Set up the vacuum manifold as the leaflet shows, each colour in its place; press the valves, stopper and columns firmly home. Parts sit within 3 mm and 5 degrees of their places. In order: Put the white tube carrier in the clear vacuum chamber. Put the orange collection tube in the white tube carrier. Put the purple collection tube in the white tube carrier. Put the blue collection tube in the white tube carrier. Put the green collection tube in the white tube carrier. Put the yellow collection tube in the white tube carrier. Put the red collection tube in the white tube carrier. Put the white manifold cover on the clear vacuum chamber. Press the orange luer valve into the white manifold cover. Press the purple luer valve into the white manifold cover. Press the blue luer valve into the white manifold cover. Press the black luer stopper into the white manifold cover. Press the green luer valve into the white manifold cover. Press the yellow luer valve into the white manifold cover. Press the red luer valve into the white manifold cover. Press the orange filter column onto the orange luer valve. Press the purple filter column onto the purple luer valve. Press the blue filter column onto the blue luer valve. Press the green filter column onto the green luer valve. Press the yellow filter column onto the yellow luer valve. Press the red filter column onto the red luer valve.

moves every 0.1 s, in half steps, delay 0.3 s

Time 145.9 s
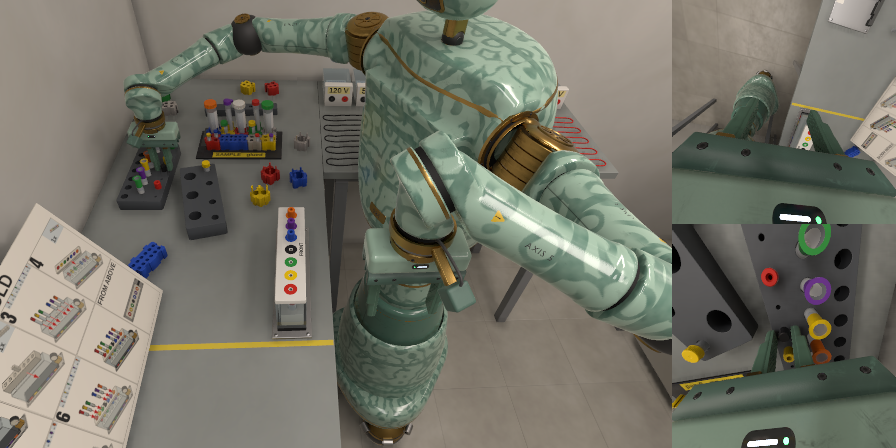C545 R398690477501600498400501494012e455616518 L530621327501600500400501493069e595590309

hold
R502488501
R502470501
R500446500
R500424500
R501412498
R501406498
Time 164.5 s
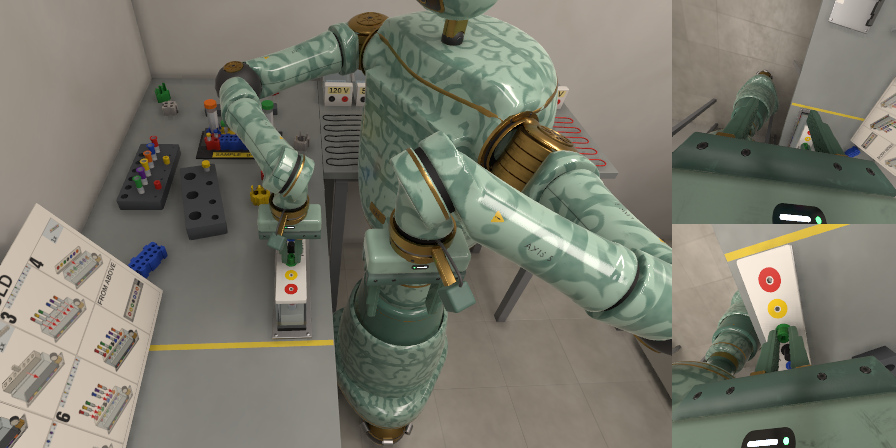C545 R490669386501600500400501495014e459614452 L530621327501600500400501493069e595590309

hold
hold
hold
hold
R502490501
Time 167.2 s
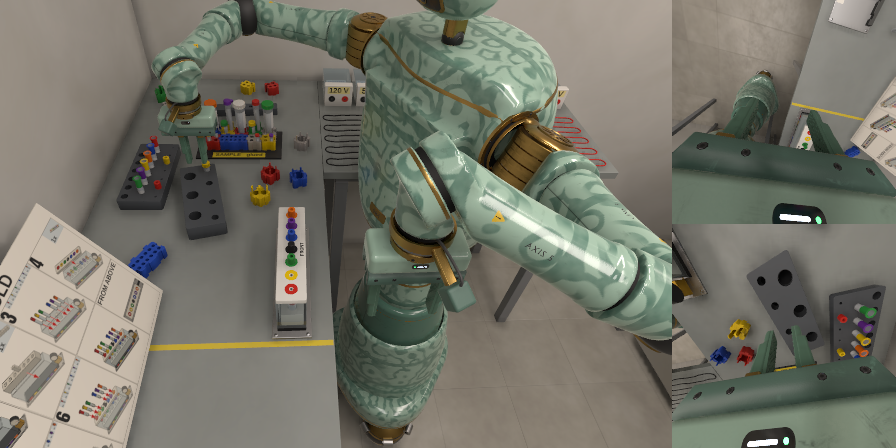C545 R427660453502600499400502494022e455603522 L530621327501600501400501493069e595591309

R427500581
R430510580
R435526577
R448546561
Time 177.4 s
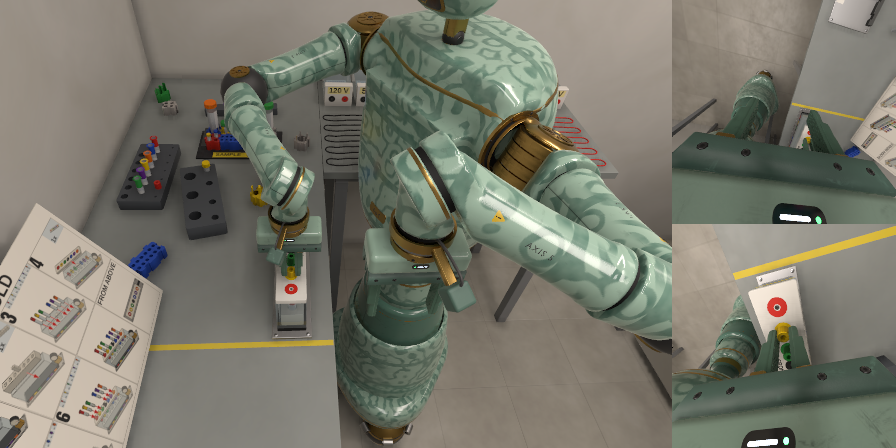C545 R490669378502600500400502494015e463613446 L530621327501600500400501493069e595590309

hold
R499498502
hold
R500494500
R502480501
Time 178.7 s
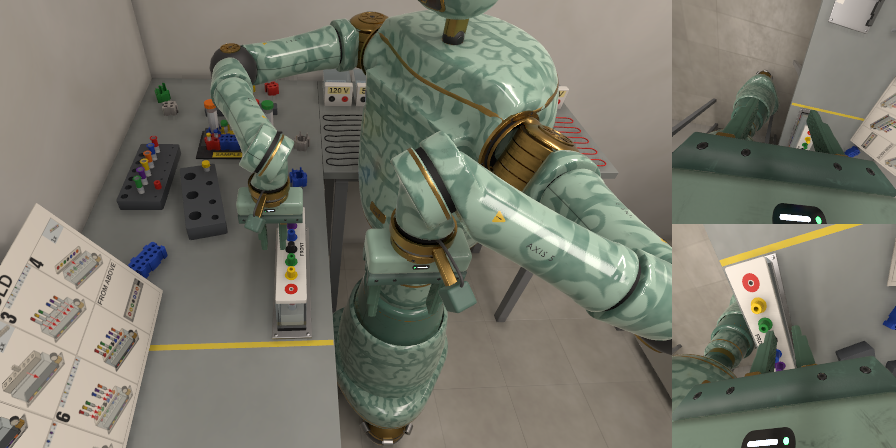C545 R478660390502600499400502494023e455606460 L530621327501600501400501493069e595590309

R423502573
R422502575
R422500575
R423500573
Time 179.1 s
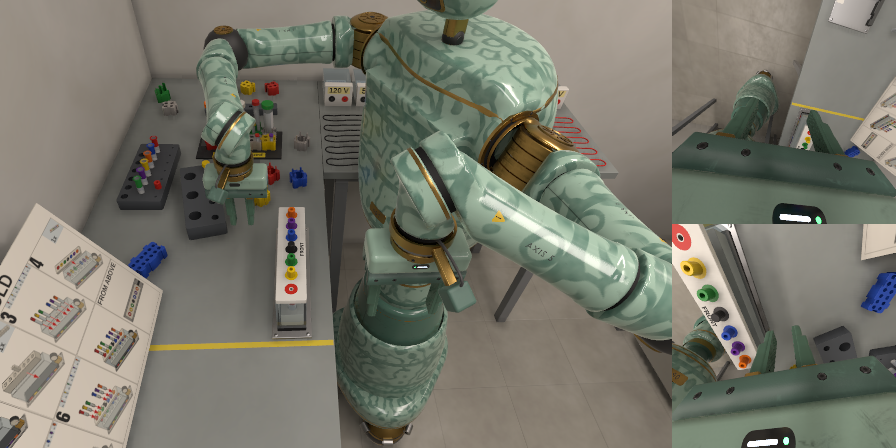C545 R460660406502600499400502494023e450606478 L530621327501600501400501493069e595591309

R422502575
R422502575
R422500575
R423500573
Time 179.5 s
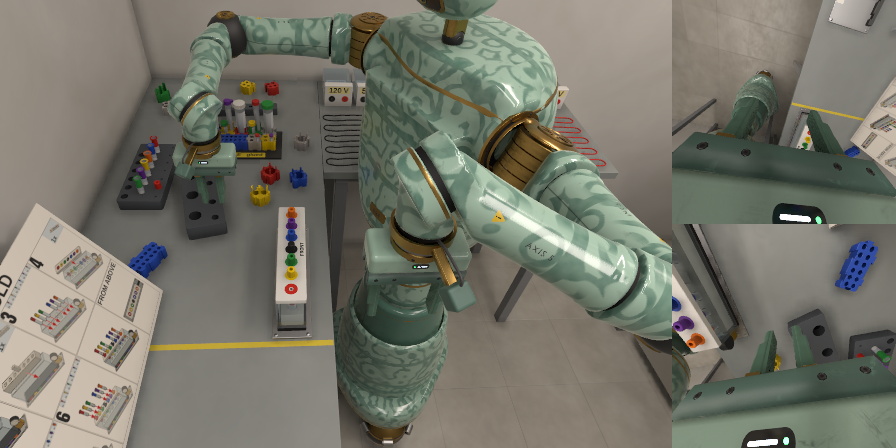C545 R443660421502600499400502494023e449604494 L530621327501600501400501493069e595590309

R423500573
R422502575
R422502575
R423500573
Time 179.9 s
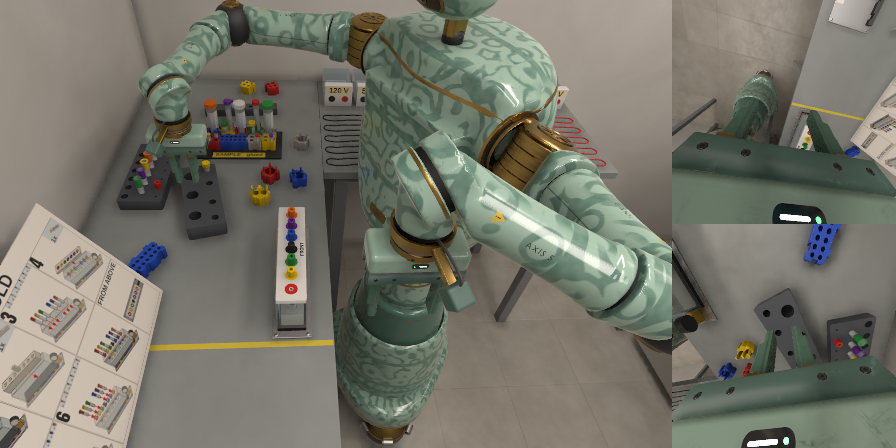C545 R426661436502600498400502494023e450603505 L530621327501600501400501493069e595590309

R424506571
R428520569
R439540560
R460562540
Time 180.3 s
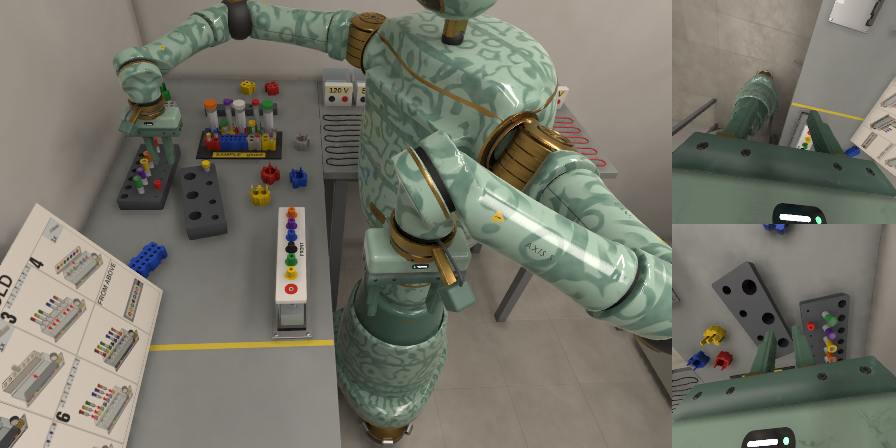C545 R409661451502600498400502494023e451602510 L530621327501600500400501493069e595590309

R479572520502498501500
R495556504
R501534498
hold
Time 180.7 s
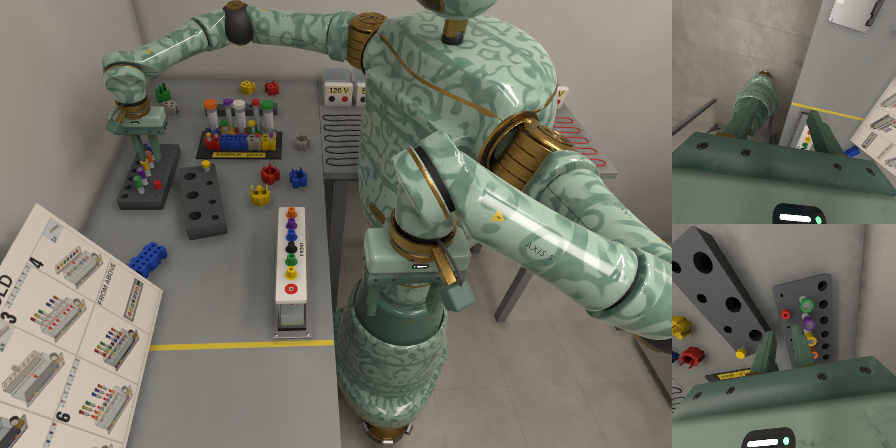C545 R399673461502600498400502494023e451608510 L530621327501600500400501493069e595590309

R500502500
hold
hold
hold
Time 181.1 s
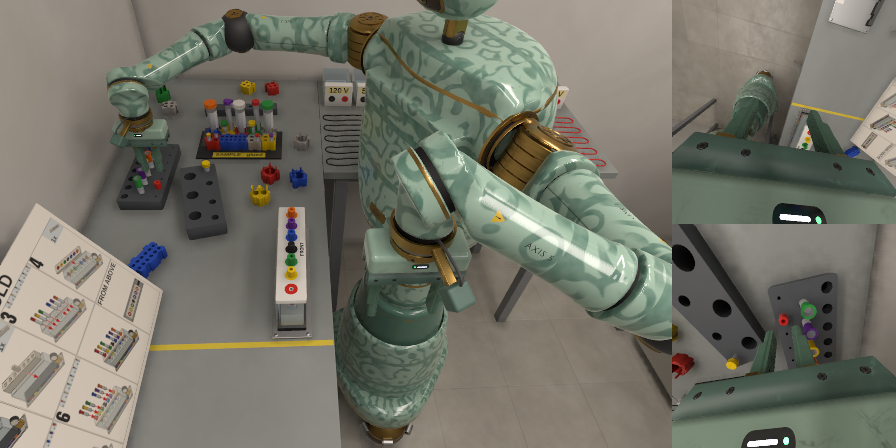C545 R399678460501600499400501494023e451610509 L530621327501600500400501493069e595590309

hold
R503514499
R504532498
R504544498497500501500
R501548498
R502540501
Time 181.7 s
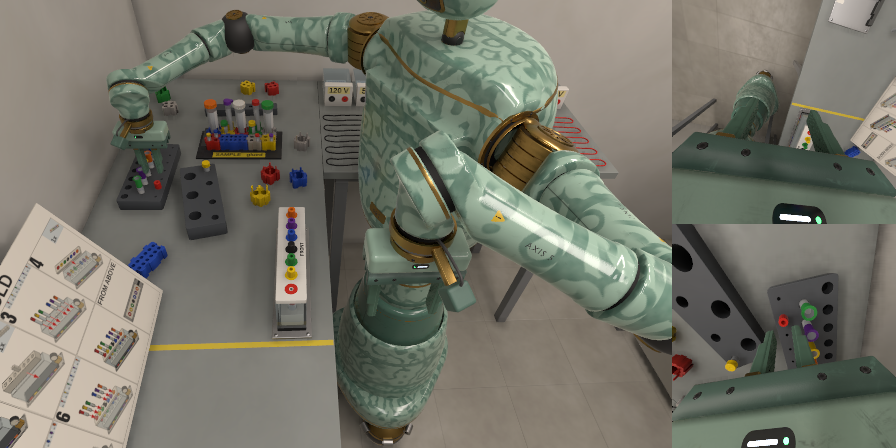C545 R399681460501600499400501494023e451611508 L530621327501600500400501493069e595590309

R503530499
R500514500
hold
hold
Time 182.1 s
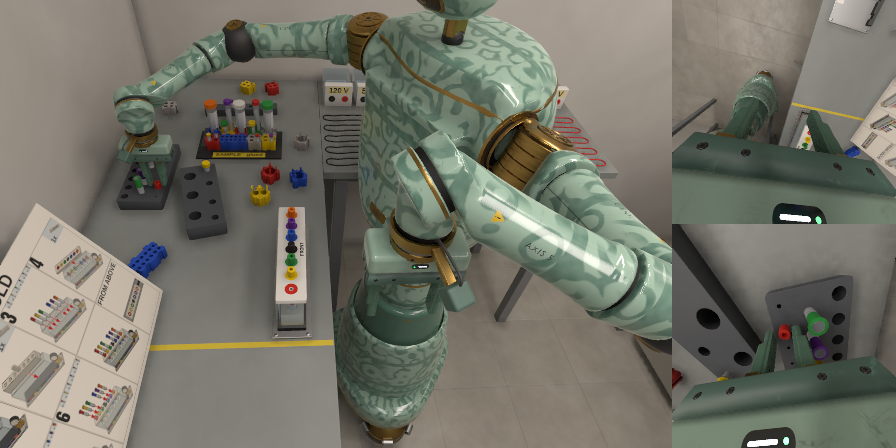C545 R399689460501600497400501494023e452616507 L530621327501600500400501493069e595590309

hold
R502498501500500500477
hold
hold
R500504500
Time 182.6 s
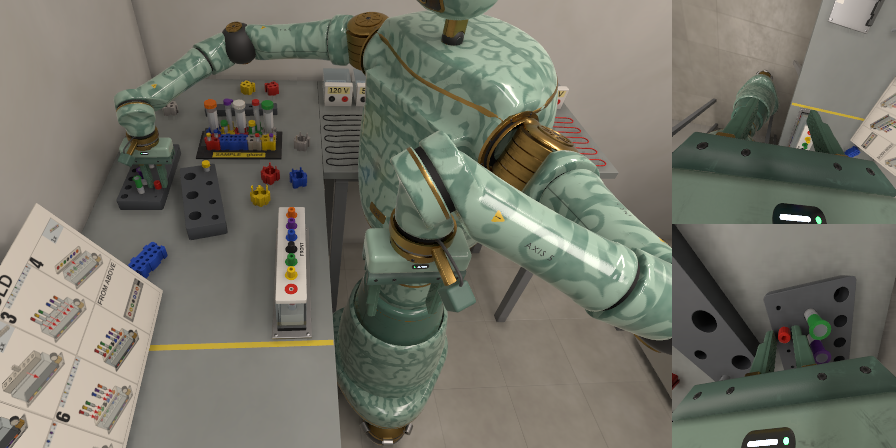C545 R399690460501600497400501494021e452616507 L530621327501600500400501493069e595590309

hold
hold
R502498501500500500510
hold
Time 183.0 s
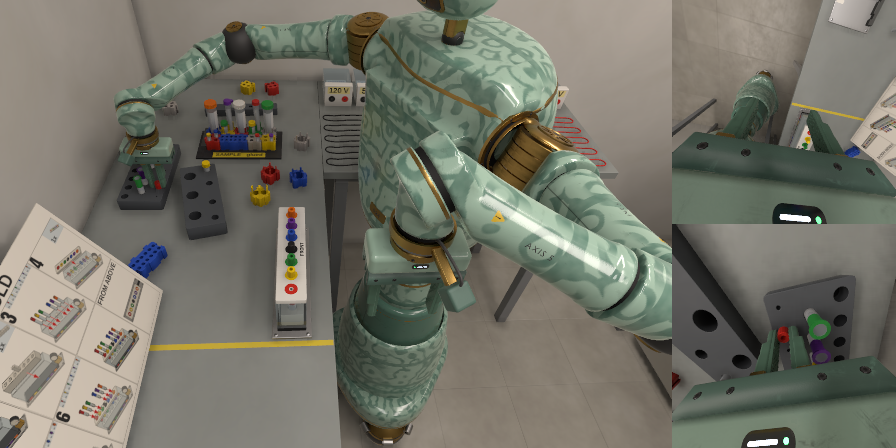C545 R399690460501600497400501494015e452616507 L530621327501600500400501493069e595590309

R500498500500500500492
R500500500500500500475
hold
hold
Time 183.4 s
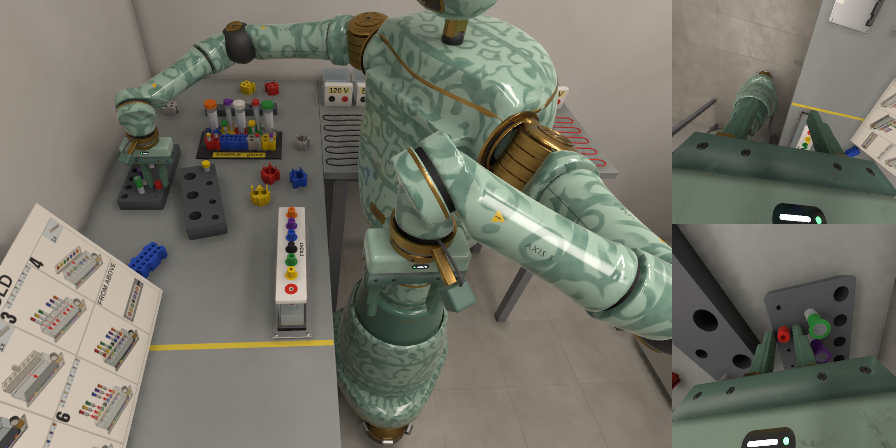C545 R399690460501600497400501494020e452616507 L530621327501600500400501493069e595590309

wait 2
R502492501
R502476501
R500454500
R500430500
R500416500
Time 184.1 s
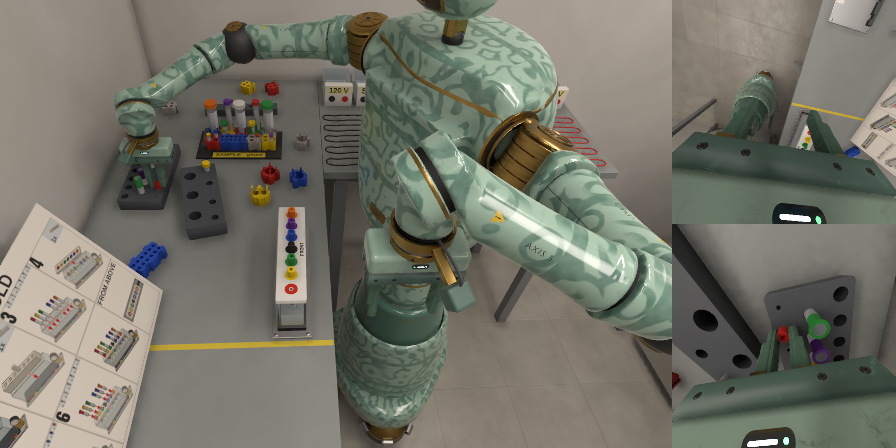C545 R399689460501600497400501494015e452615508 L530621327501600500400501493069e595590309

R501410498
R507410493
R524410475
R542424456
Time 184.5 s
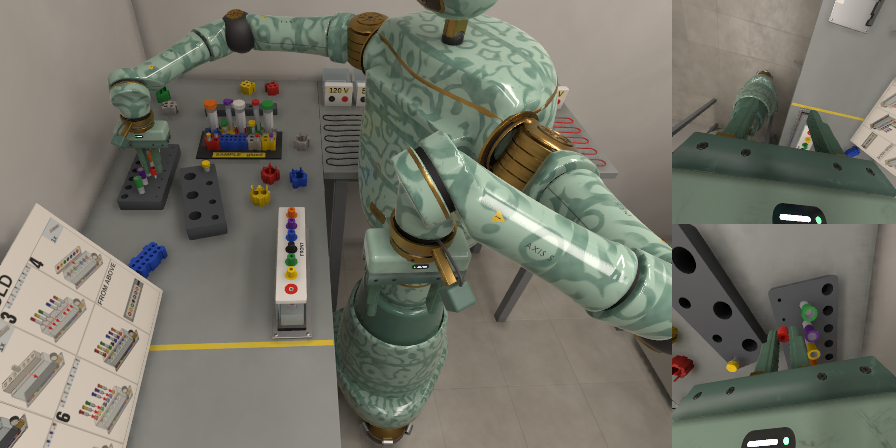C545 R399673460501600497400501494015e451607510 L530621327501600500400501493069e595590309

R560454437
R573480426
R579492421
R577494420
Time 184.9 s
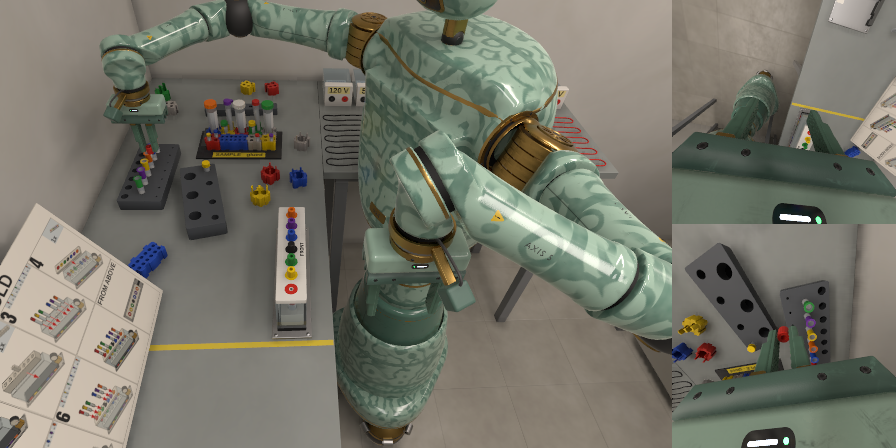C545 R406656454501600498400501494015e451600510 L530621327501600500400501493069e595590309

R579496418
R579496421
R579496421
R579496421
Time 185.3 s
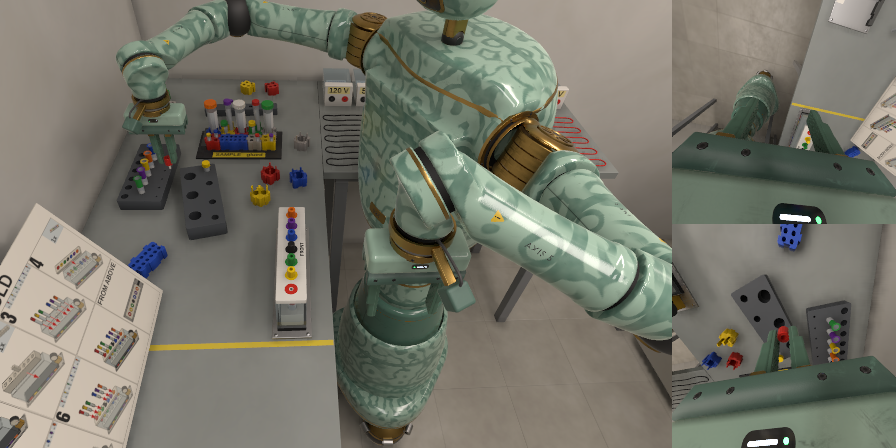C545 R422655437501600498400501494015e450599504 L530621327501600500400501493069e595590309

R577496420
R576494421500500500500
R579494421
R578496423
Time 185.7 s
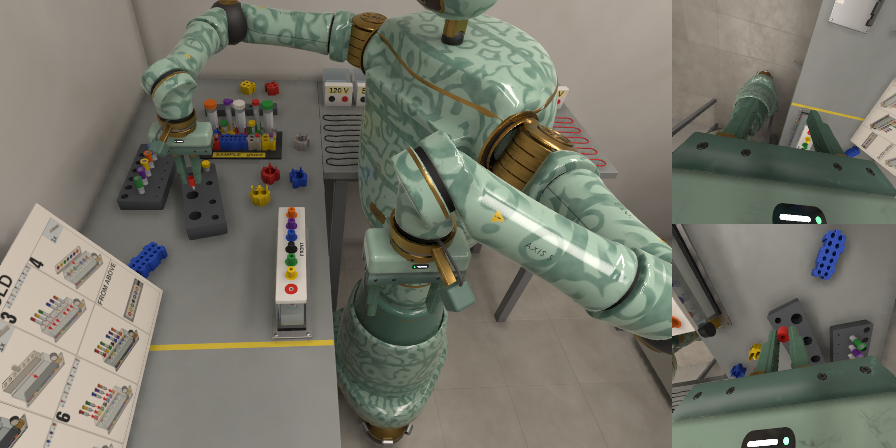C545 R439654421501600499400501494015e449600491 L530621327501600500400501493069e595590309

R578496423
R577496420
R577496420
R579496421
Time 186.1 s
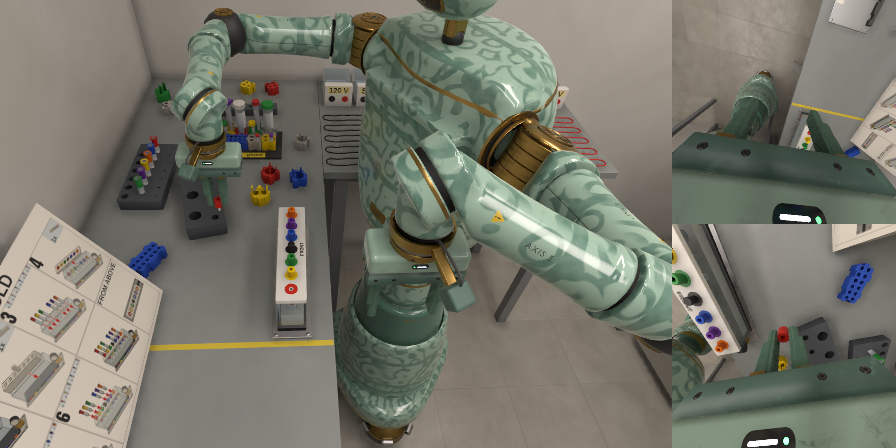C545 R456653404501600499400501494015e450599475 L530621327501600500400501493069e595590309

R578494423e534506416
R577496424e540508414
R578498423e549506412
R571512430500502500500
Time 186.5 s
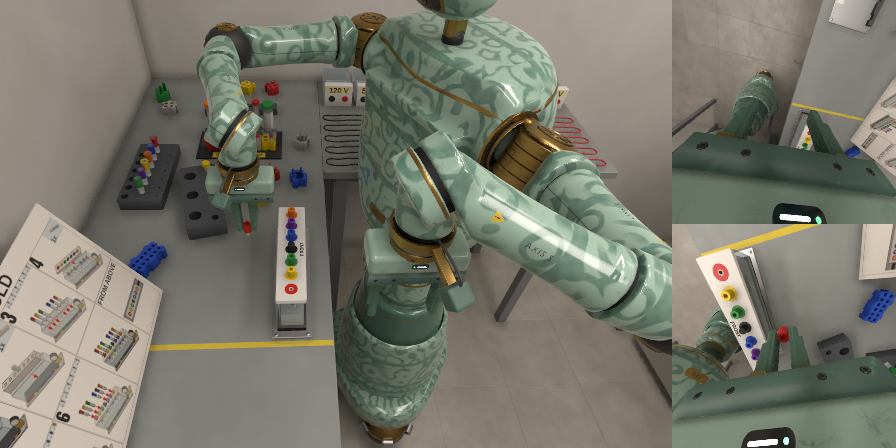C545 R473652387501600500400501494015e457600456 L530621327501600500400501493069e595590309

R550540449
R528560473
R510552490
R501534498
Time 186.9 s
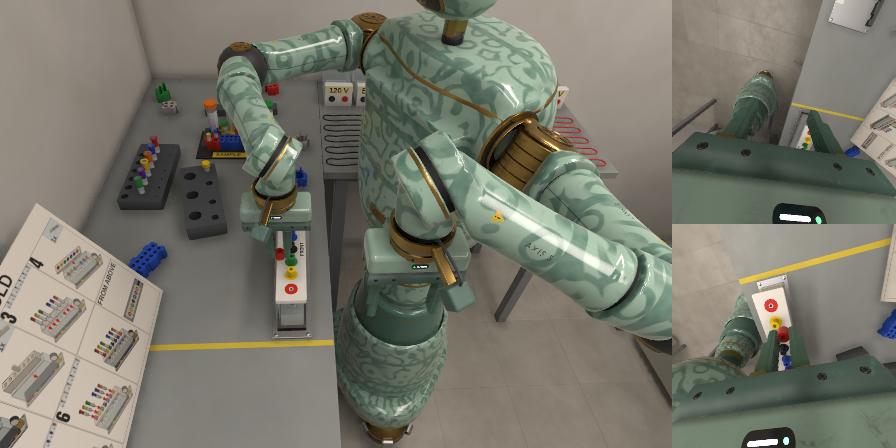C545 R489654372502600500400502494015e467603440 L530621326501600500400501493069e595590309

R499516502
R501504503
hold
hold
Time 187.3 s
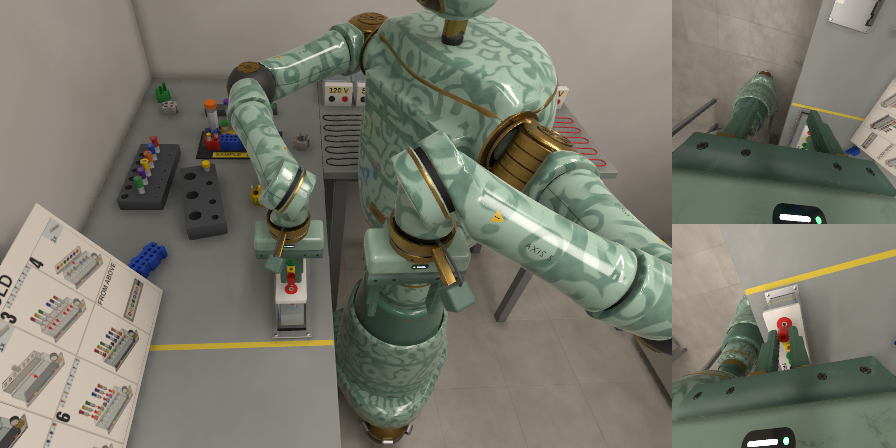C545 R491664370502600500400502495015e468608439 L530621327501600500400501493069e595590309

hold
R501500503
hold
R501504503
R499508502
R499512502
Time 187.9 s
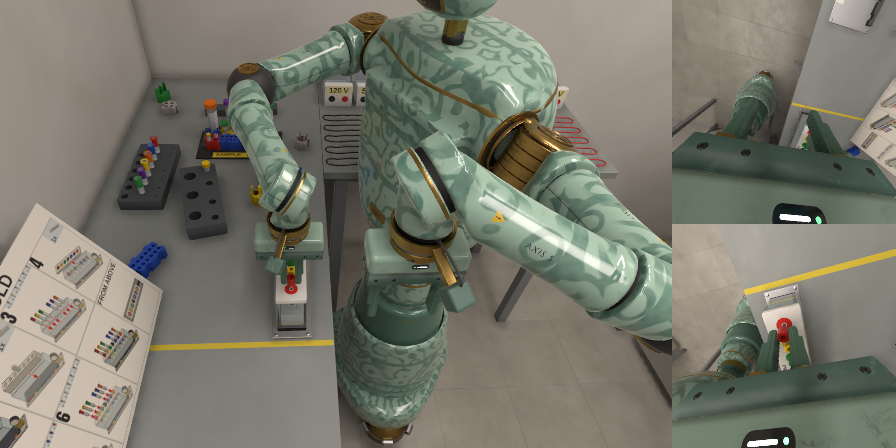C545 R491664370502600500400502495015e468608439 L530621327501600501400501493069e595590309

R500512500
R502510501
hold
hold
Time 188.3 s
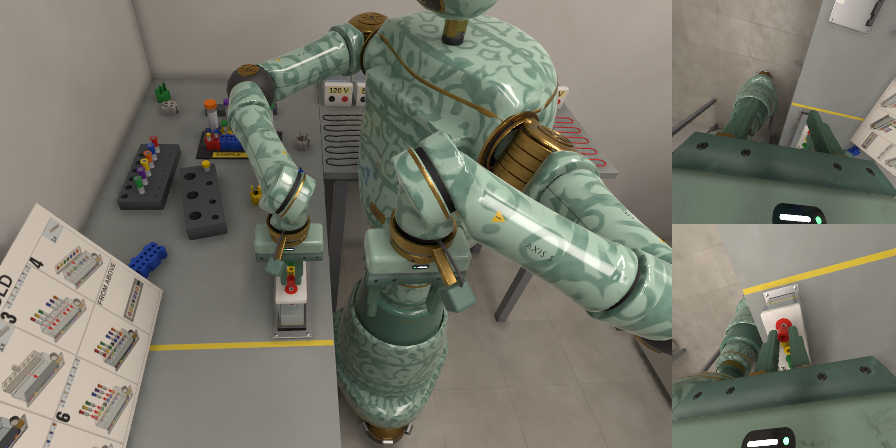C545 R491666370502600499400502494015e468609439 L530621327501600500400501493069e595590309

hold
R501508503
R501514503
R501518503
R501520503
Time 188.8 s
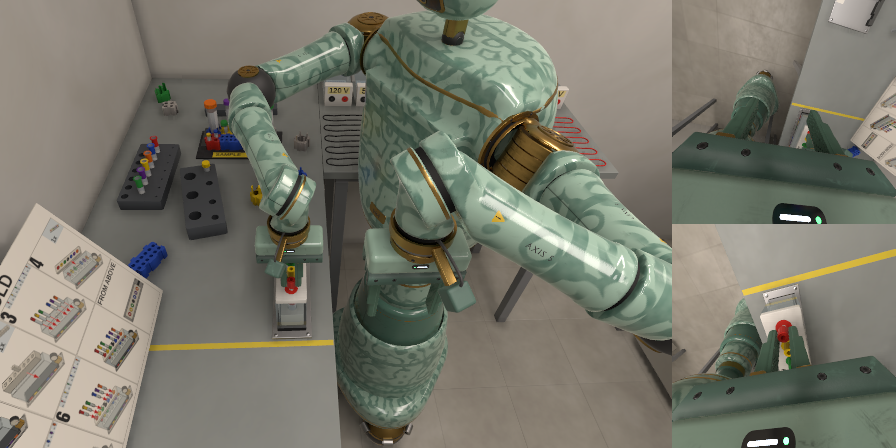C545 R491667370502600500400501495015e468609439 L530621327501600500400501493069e595590309

R501524503
R501524503
hold
hold
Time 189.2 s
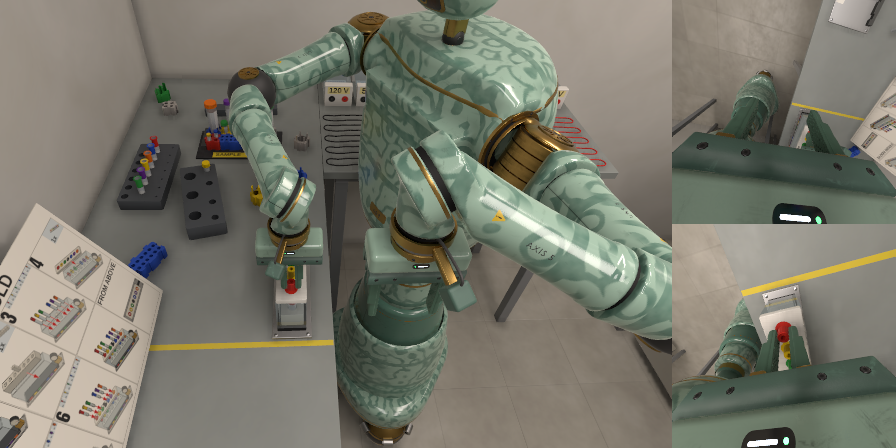C545 R491669370501600499400501495015e468611439 L530621327501600500400501493069e595590309

R501514503
R501506503
hold
hold
R501504503
